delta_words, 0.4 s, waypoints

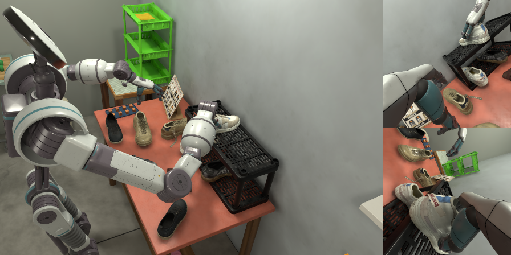R 201 1064 1464, 58 77 27, -41 -1 91, 68, tips 22 18 153, 30 104 155, 6 108 155. L -180 1094 1686, 17 98 4, -96 18 -22, 110, tips 21 7 153, 30 -123 155, 5 -123 155. Base. Camera 1399, 4 61 79, 100 -7 0

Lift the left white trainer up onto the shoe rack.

R right 1 open 36t499479500i500518500m500517500 L right 0 tipaway 0 close 1t500499500i500500500m500500500 B500501500
